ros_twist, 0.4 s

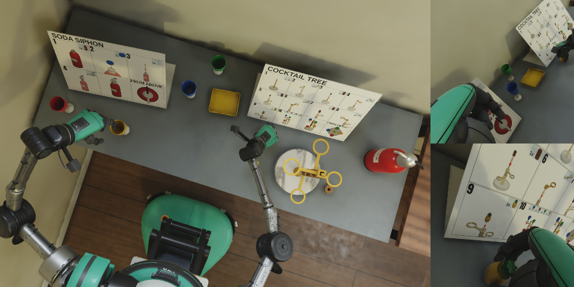R 644 -189 34, 0 0 -100, 86 -51 1, 25, tips 15 27 124, 24 68 125, 6 67 125, -10 40 58, -21 40 53. L 460 300 400, -9 -19 -98, -91 43 0, 25, tips 15 -20 124, 15 -74 125, 7 -44 74, -10 -40 66, -21 -39 59. Base. Camera 469 -32 1414, 6 1 -100, 29 -96 1

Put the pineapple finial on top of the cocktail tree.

right_twist: {linear: {x: 0.001, y: 0.005, z: 0.203}, angular: {x: 0.00, y: 0.00, z: 0.13}}
right_gripper: {position: 0.010}
right_thumb: {thumb_x: 0.001, thumb_y: 0.006, thumb_z: -0.002}
right_index: {index_x: -0.001, index_y: -0.003, index_z: 0.000}
right_middle: {middle_x: 0.000, middle_y: 0.000, middle_z: 0.000}
right_ring: {ring_x: -0.002, ring_y: 0.002, ring_z: -0.002}
right_little: {little_x: 0.000, little_y: 0.000, little_z: 0.000}
left_twist: {linear: {x: 0.000, y: 0.000, z: 0.000}, angular: {x: 0.00, y: 0.00, z: 0.00}}
left_gripper: {position: 0.025}
left_thumb: {thumb_x: 0.000, thumb_y: 0.000, thumb_z: 0.000}
left_index: {index_x: 0.000, index_y: 0.000, index_z: 0.000}
left_middle: {middle_x: 0.000, middle_y: 0.000, middle_z: 0.000}
left_ring: {ring_x: 0.000, ring_y: 0.000, ring_z: 0.000}
left_little: {little_x: 0.000, little_y: 0.000, little_z: 0.000}
cmd_vel: {linear: {x: 0.000, y: 0.000}, angular: {z: 0.000}}
